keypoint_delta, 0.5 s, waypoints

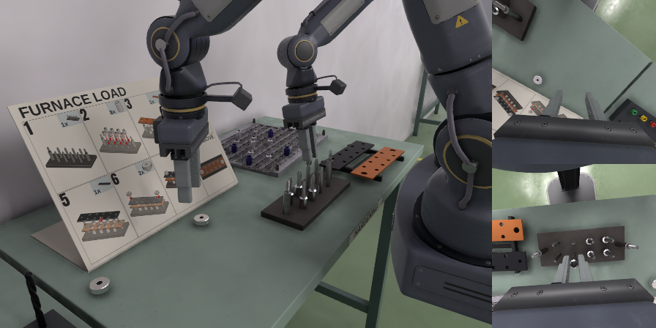R 142 314 799, 16 98 -12, -58 0 -81, 16. L -92 272 548, 0 100 0, -13 0 -99, 44. Base. Camera 418, 0 39 92, 100 1 0

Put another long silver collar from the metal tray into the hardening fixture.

R499552500491500487510500513 L500500500 B500500500
